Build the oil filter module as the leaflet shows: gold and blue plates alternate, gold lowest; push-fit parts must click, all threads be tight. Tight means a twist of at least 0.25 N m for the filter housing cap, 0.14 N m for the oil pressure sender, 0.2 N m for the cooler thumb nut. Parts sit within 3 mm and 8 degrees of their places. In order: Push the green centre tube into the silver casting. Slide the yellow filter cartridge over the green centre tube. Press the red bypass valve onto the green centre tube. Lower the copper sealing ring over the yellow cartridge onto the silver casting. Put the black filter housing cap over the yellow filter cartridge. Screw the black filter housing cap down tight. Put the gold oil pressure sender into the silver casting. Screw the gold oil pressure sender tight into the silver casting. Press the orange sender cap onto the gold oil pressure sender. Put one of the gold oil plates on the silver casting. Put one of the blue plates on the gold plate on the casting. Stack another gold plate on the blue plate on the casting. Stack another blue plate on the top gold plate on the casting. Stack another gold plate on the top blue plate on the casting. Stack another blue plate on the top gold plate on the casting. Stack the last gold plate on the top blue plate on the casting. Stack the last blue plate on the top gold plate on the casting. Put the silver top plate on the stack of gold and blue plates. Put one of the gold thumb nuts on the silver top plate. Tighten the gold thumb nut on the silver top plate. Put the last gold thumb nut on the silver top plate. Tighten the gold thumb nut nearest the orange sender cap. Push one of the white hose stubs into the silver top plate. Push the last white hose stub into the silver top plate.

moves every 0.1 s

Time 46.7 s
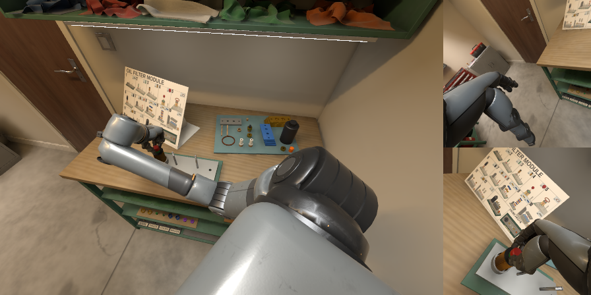C547 R435622362499600501518499598014t518531623i525561625m506563624r486543556e505613304 L365592263501600500574500433096t517513622i529394623m506393625r482393621e404595176 E452548

R501508501
R500503501
R500499500
R501497500
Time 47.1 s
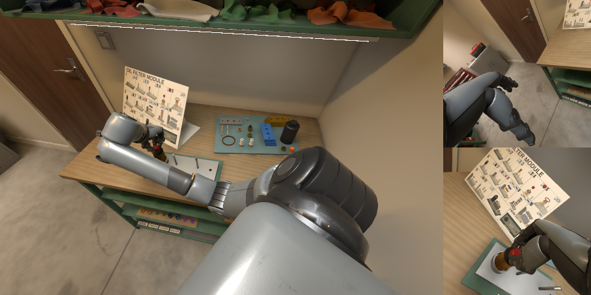C548 R436622361500600500518500598015t517531623i525561625m506563624r486543556e505613303 L365592263501600500574499433096t517513622i529394623m506393625r482393621e404595175 E452548

R501496500
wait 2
R501497500500500500500t502521493i499488496m500489496
Rt500501500i500499500m500499500
Rt500499500i500501500m500501500
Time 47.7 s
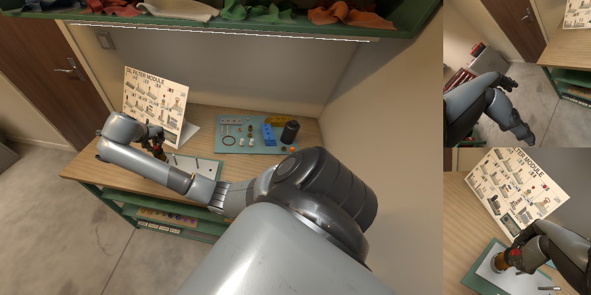C548 R436621361500600500518500598017t517529624i525562625m506563625r486543556e505613303 L365592263501600500574499433096t517513622i529394623m506393625r482393621e404595175 E452548

R500497499t500499500i500501500m500502500
Rt500499499i500502499m500502499
Rt500499499i500502499m500502499
Rt500493499i501509499m500508499r500499504
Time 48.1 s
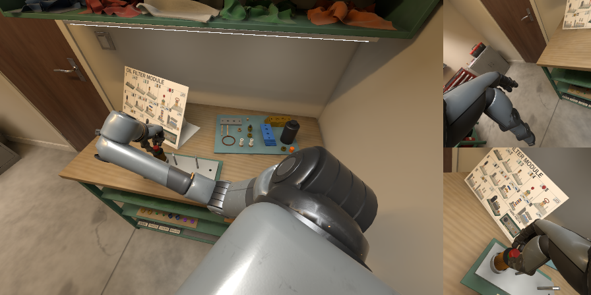C548 R436621361500600500518500598021t517527623i525564625m506566624r486543556e504613303 L365592263501600500574499433096t517513622i529394623m506393625r482393621e404595175 E452548

Rt500489500i501515500m500512500r500499505
Rt500485500i502517500m500516500r500499505
Rt499484501i502516500m500517500r500499505
Rt499483500i501515500m500517500r500499505
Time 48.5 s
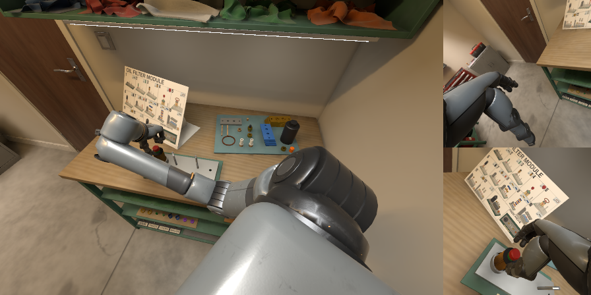C548 R436621361500600500518500598055t517512623i527583625m506583624r487541563e504613303 L365592263501600500574499433096t517513622i529394623m506393625r482393621e404595175 E452548

Rt500488500m500510500r500499504
hold
Rm500501500
hold
hold
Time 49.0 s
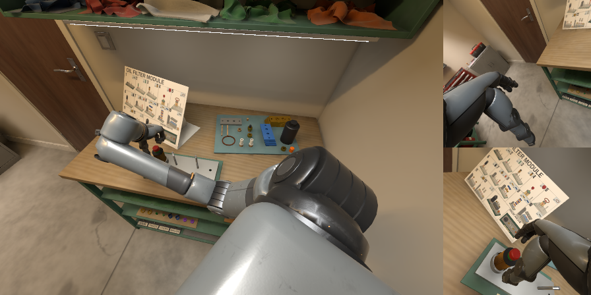C548 R436621361500600500518500598077t517500623i528593625m506593624r487540566e504613303 L365592263501600500574499433096t517513622i529394623m506393625r482393621e404595175 E452548

R501497500
R501491500
R504486503500501500500e499496507
R511486506500503500500
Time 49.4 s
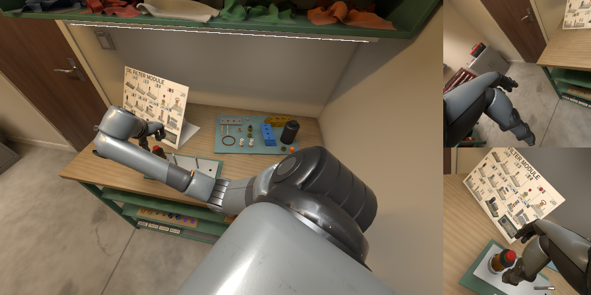C548 R437617362500600500519500598077t517500623i528593625m506593624r487540566e504612304 L365592263501600500574499433096t517513622i529394623m506393625r482393621e404595175 E452548

R523491512500505500500
R535499518500507500500
R544506522500508500500
R547511524500509500500
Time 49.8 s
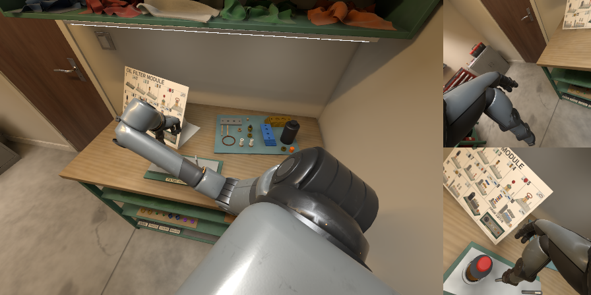C548 R453617370500600500530500595077t517500623i528593625m506593624r487540566e510614306 L365592263501600500574499433096t517513622i529394623m506393625r482393621e404595175 E452548

R547512524500509499500
R547513524500509499500e527506502
R547514524500509500500e528505502
R547513524500509500500
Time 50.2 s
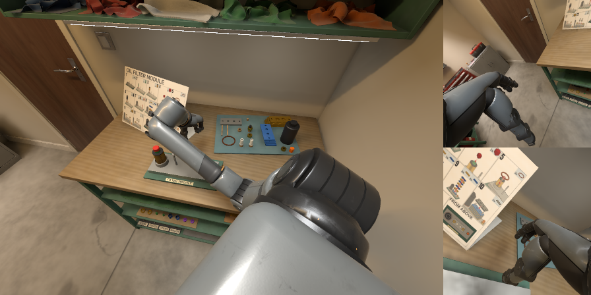C548 R473623380500600499542501591077t517500623i528593625m506593624r487540566e522617306 L365592263501600500574499433096t517513622i529394623m506393625r482393621e404595175 E452548

R547513524500509500500
R547514524501509499500
R546514523501509499500
R546514523500510500500
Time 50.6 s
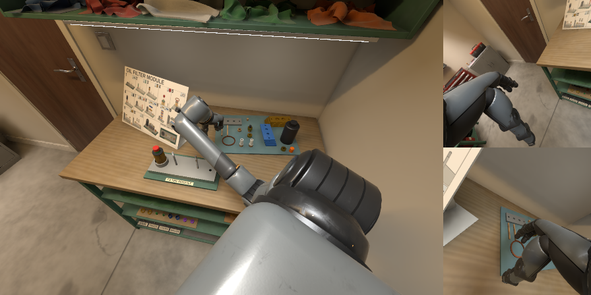C548 R494629391500600500554500584077t517500623i528593625m506593624r487540566e531618306 L365592263501600500574499433096t517513622i529394623m506393625r482393621e404595175 E452548

R544515523500509500500e519499503
R540515521500508500500
R532515516500507500500
R522514510501505499500
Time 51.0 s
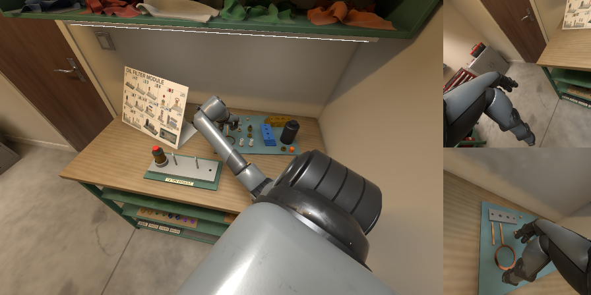C548 R509635399500600499564501577077t517500623i528593625m506593624r487540566e537617307 L365592263501600500574499433096t517513622i529394623m506393625r482393621e404595175 E452548

R512510505501503499500
R505505502
R501502501
hold
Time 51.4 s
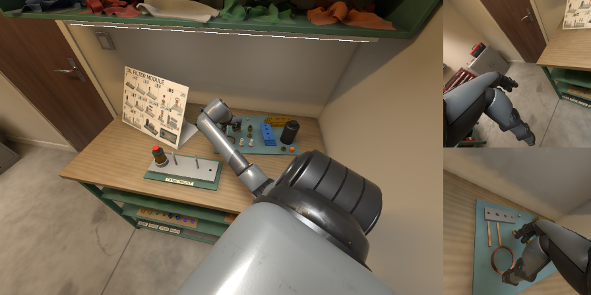C548 R512638400500600500565500576077t517500623i528593625m506593624r487540566e538618307 L365592263501600500574499433096t517513622i529394623m506393625r482393621e404595175 E452548

hold
hold
R499508500t500507500i499495500m500495500
R498517501
R497522502t500507500i499495500m500495500
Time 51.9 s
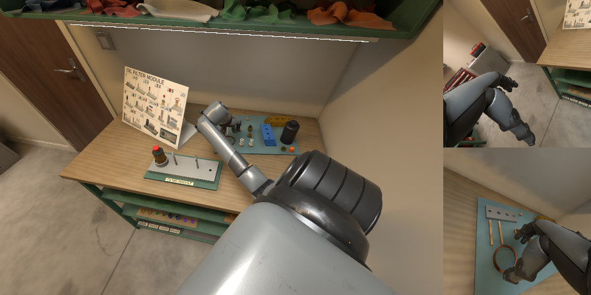C548 R511641400500600500565500576068t517505623i527589625m506590624r487540566e538618306 L365592263501600500574499433096t517513622i529394623m506393625r482393621e404595175 E452548

R497522502t500506500i500495500m500495500
R499517501t500506500i500495500m500495500
R500510500t500505500i500495500m500495500
R500505499t500505500i500495500m500495500
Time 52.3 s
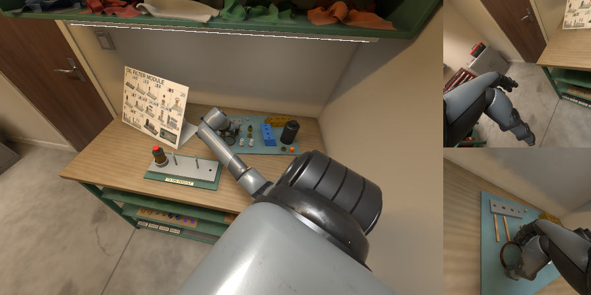C548 R511648401500600500565500576056t517511623i527583625m506584625r487540566e538618304 L365592263501600500574499433096t517513622i529394623m506393625r482393621e404595175 E452548

Rt500504500i500495500m500495500
Rt500504500i500495500m500495500
R500502500t500504500i500495500m500495500
Rt500504500i500495500m500499500
Rt500499500i500499500
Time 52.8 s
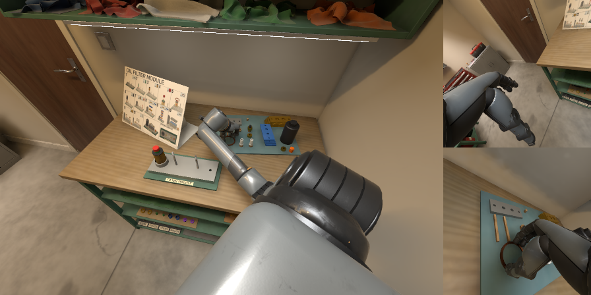C548 R511649401501600501565499576049t517515623i526578625m506582625r487540566e538618305 L365592263501600500574499433096t517513622i529394623m506393625r482393621e404595175 E452548

Rt500506500i500497500m500497500
Rt500513499i499493499m500493499r500500497
Rt501519497i499491499m500490498
Rr500500497
Rr500500497
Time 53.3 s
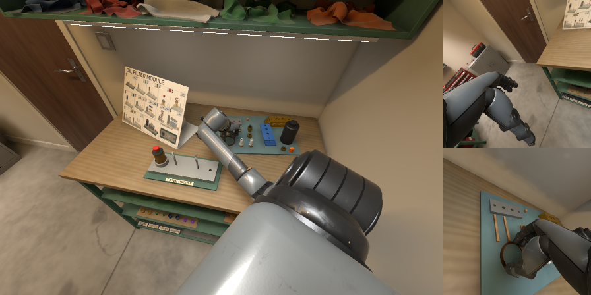C548 R511648401501600500565499576048t517515624i526578625m506582625r487540563e538618305 L365592263501600500574499433096t517513622i529394623m506393625r482393621e404595175 E452548

R500501499r500500497
R500500499r500500497
R500499500
R500498500r500501497
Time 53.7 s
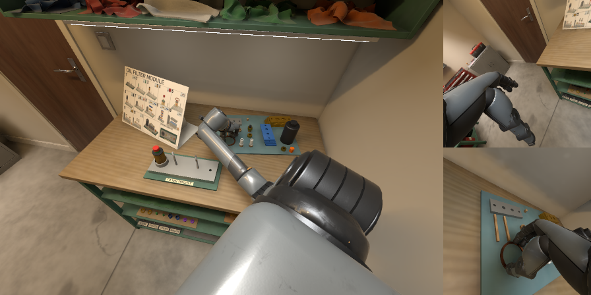C548 R511648401500600500565500576048t516515624i526577625m506582625r487540560e538618304 L365592263501600500574499433096t517513622i529394623m506393625r482393621e404595175 E452548

R498493499
R495487497
R485481492r500501499
R474476486500499500500e490499503
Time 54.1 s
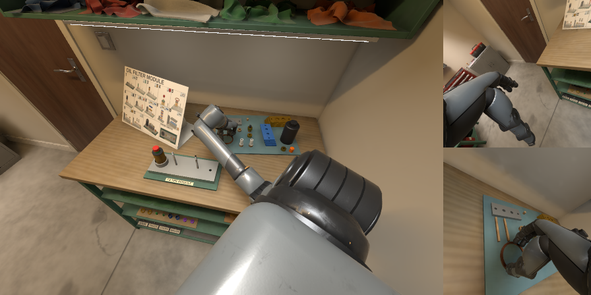C548 R506642398500600500565500576048t516515624i526577625m506582625r487542557e536618305 L365592263501600500574499433096t517513622i529394623m506393625r482393621e404595175 E452548

R464475481500498500500
R459477478
R456478477500499500500
R456479477499498500500
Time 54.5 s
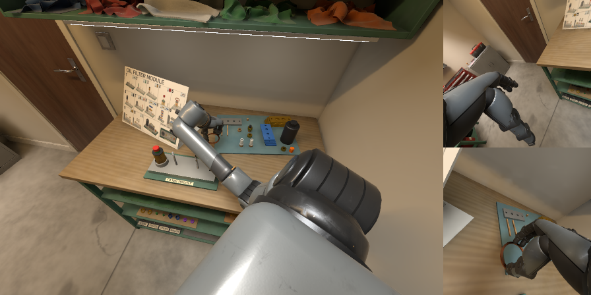C548 R488632389500600501563499578048t516515624i526577625m506582625r487542557e528618305 L365592263501600500574499433096t517513622i529394623m506393625r482393621e404595175 E452548

R456480477
R456481476500499500500
R456481476500498500500
R456481477e466492496
